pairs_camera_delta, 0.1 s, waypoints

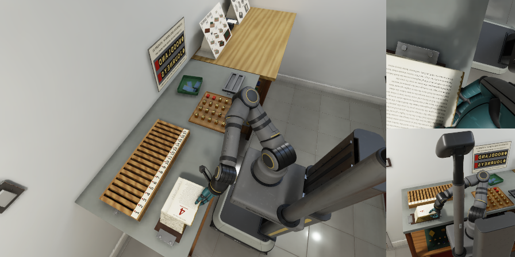R 24 309 766, -71 68 17, 47 28 84, 14, tips 13 25 104, 18 53 105, 3 51 105. Base. Camera 887, -4 -59 -81

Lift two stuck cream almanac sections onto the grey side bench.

position x=+0 y=+1 z=+1 rotation rx=+0.2 ry=-0.2 rz=-0.8 grip=+1 thumb thumb_x=+0 thumb_y=-2 thumb_z=+0 index index_x=+0 index_y=+1 index_z=+0 middle middle_x=+0 middle_y=-5 middle_z=+0 | base forward=+0 left=+0 turn_left=+0.0
